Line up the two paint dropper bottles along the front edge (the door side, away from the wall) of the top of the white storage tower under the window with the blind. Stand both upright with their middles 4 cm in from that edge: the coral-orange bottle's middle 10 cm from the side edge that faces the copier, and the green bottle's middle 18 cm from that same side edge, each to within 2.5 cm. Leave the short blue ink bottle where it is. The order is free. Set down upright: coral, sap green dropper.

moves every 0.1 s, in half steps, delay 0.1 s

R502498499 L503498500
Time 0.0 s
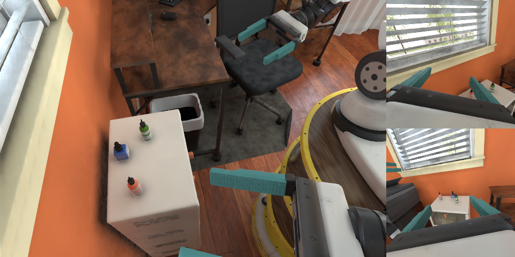C554 R540604397414520453451494587110e611508401 L500569270405517525530538588110e631501266

R495500497
R482502491500500497500
R461508483502502493500
R440512474504502489500 L503500497
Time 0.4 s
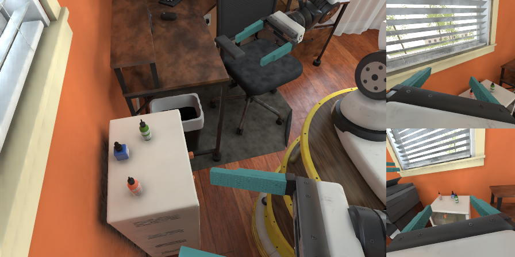C554 R537605396415522453451494587110e610508401 L500569271405517525530538588110e631501267

R425516465506504485500
R418520459508506481492
R415522456509508480500 L502498499
R415524458510508477492
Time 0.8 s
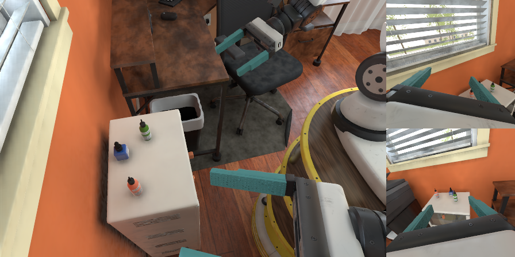C554 R519609388417534456452496588102e606507396 L500569270405517525530538588110e631501266

R413526460510508474500
R413528460511508476492
R414530461511508476500
R414532461508508475492
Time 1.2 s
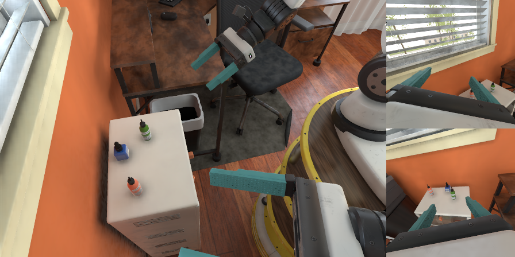C554 R497617378424554464457499590086e598507392 L499569270405517525530538588110e631501267

R414534461510508477500
R416538463509508480497e431530517
R424542466506506482500
R433544472506504485500
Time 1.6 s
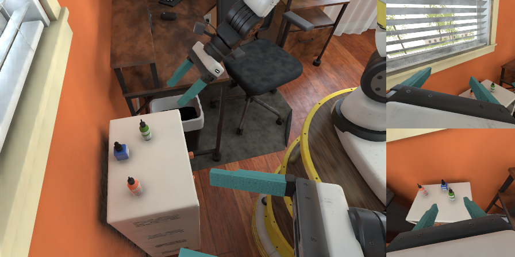C554 R481624370431566470461500592075e587511394 L499569270405517525530538588110e631501267

R450538476505504491500
R467528485
R482514494
hold
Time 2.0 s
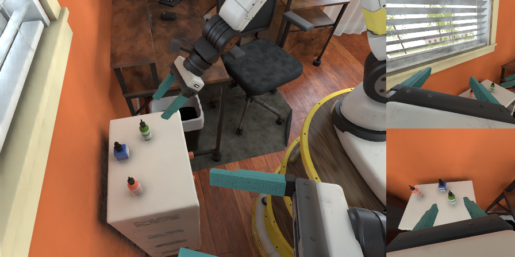C554 R471632365435571473462500593075e574518394 L499569270405517525530538588110e631501267

hold
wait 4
R503498500
hold
hold
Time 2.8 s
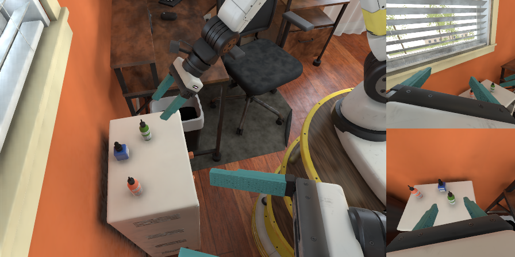C554 R470632366434571474463500593075e573518393 L499569270405517525530538588110e631501267

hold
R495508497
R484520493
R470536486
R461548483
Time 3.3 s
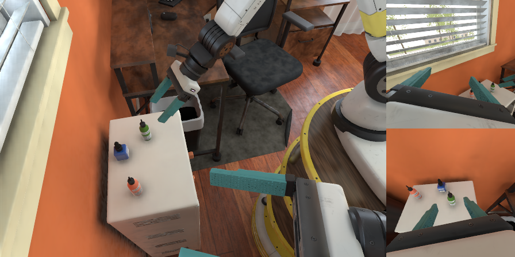C554 R467636365434571473463500593075e570520393 L500569270405517525530538588110e631501267

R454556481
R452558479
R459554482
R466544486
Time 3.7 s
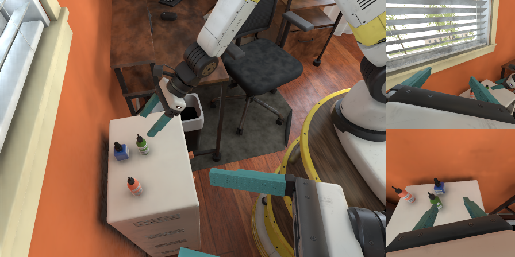C554 R457649360435571473462500593075e557529388 L499569270405517525530538588110e631501267

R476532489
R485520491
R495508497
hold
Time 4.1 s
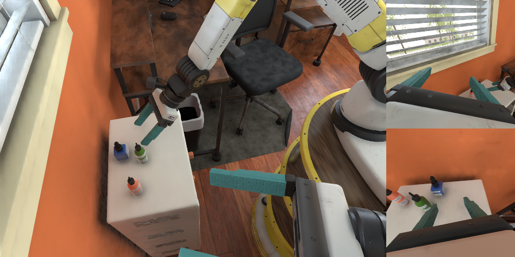C554 R452655358435571473463500593075e549536384 L499569270405517525530538588110e631501267

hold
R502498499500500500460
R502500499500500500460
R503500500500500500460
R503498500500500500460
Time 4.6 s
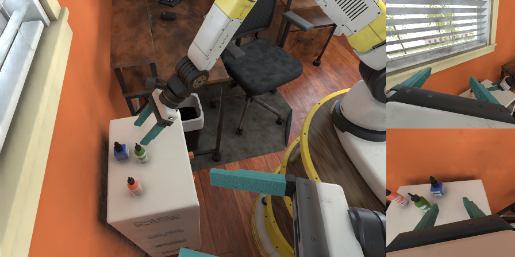C554 R452656358434571474463500593050e548536384 L499569270405517525530538588110e631501267

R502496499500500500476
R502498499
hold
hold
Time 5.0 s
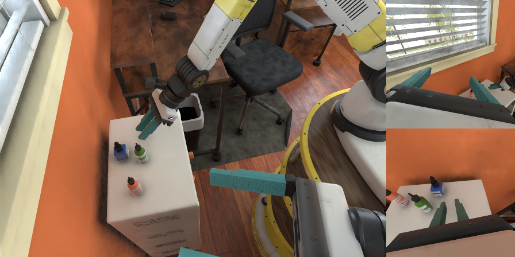C554 R452655358435571474463500593026e549536384 L499569270405517525530538588110e631501267

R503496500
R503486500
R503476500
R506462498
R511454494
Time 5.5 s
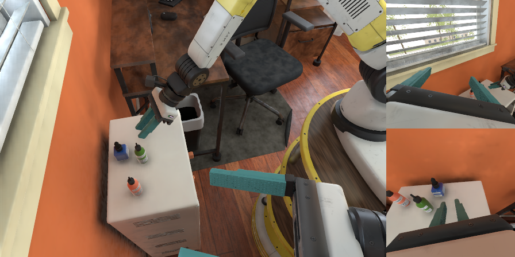C554 R452653358435571474463500593026e550535385 L499569270405517525530538588110e631501267

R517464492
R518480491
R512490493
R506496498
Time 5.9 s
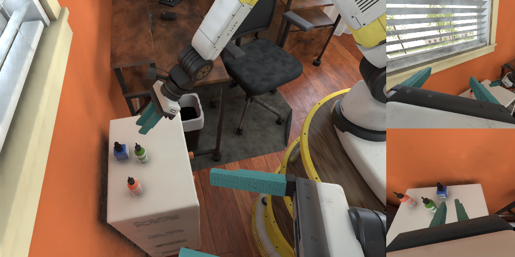C554 R455646357434571474463500593026e555529385 L500569270405517525530538588110e631501267

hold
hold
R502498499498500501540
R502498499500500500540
